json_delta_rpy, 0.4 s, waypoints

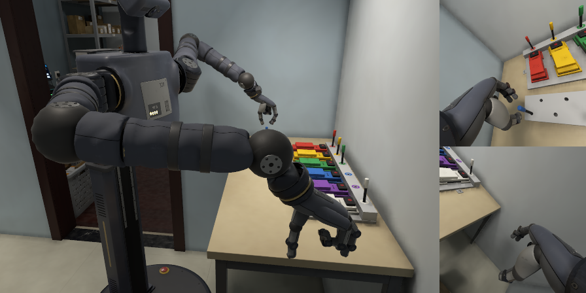R 671 -261 982, 0 -1 -100, 82 57 0, 79, tips 15 0 125, 24 93 126, 6 94 126, -10 40 66, -21 39 60. L 271 605 956, 0 0 -100, -72 -69 0, 30, tips 15 -24 124, 24 -69 125, 6 -70 126, -10 -40 66, -21 -40 59. Base. Camera 730 -745 1346, -44 83 -34, 89 46 -1

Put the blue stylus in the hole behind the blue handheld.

{"right": {"position": {"x": -0.1, "y": -0.1, "z": -0.1}, "grip": 0.83, "index": {"index_x": 0.0, "index_y": 0.2, "index_z": 0.0}, "middle": {"middle_x": -0.1, "middle_y": 0.3, "middle_z": -0.1}, "little": {"little_x": 0.2, "little_y": -0.1, "little_z": 0.0}}, "left": {"position": {"x": -0.9, "y": -0.1, "z": -20.0}, "rotation": {"roll": 0.3, "pitch": 0.3, "yaw": -0.1}, "grip": 0.17, "thumb": {"thumb_x": 0.1, "thumb_y": -6.3, "thumb_z": 0.0}, "index": {"index_x": -0.5, "index_y": 9.0, "index_z": 0.1}, "middle": {"middle_x": 0.0, "middle_y": 9.0, "middle_z": 0.1}, "ring": {"ring_x": 0.0, "ring_y": 0.0, "ring_z": 0.1}, "little": {"little_x": -0.4, "little_y": -0.1, "little_z": -0.7}}}
